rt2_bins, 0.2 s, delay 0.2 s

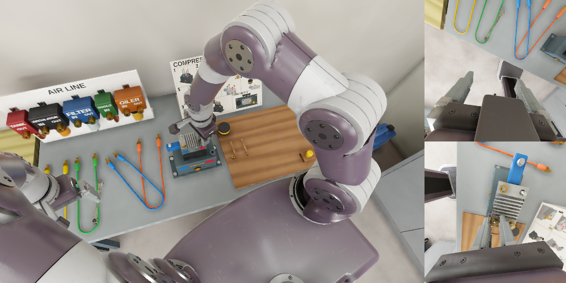R 411 -82 211, 0 -1 -100, 99 13 -1, 21. L 352 316 321, 0 0 -100, 0 -100 0, 94. Base. Camera 63 97 906, 41 -25 -88, -52 -85 0

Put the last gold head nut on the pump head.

0 127 127 138 128 128 131 199 128 128 128 128 128 128 0 128 128 128
